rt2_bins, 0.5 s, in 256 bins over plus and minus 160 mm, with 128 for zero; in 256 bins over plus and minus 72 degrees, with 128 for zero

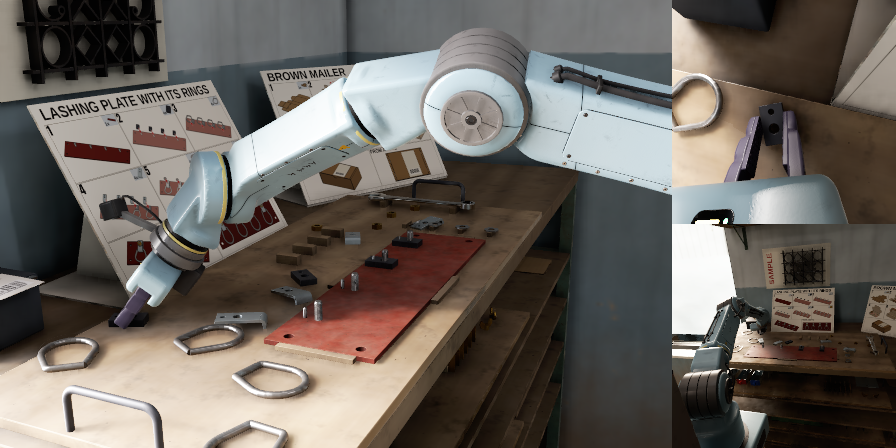R 853 139 847, 57 24 -78, 40 -92 1, 24. Base. Camera 256 816 1187, 41 -87 -26, -91 -42 -2

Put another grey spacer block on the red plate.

0 88 99 166 128 128 119 255 128 128 128
